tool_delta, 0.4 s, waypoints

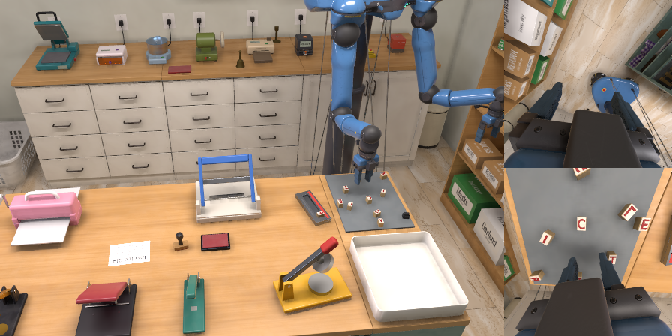R 467 1182 1502, 0 100 -1, -93 -1 -38, 42. L 1107 1165 1806, 0 100 0, -90 0 -44, 94. Base. Camera 1266, 0 60 80, 100 0 0

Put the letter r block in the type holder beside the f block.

R455345512500499499500 L500500500 B500500500
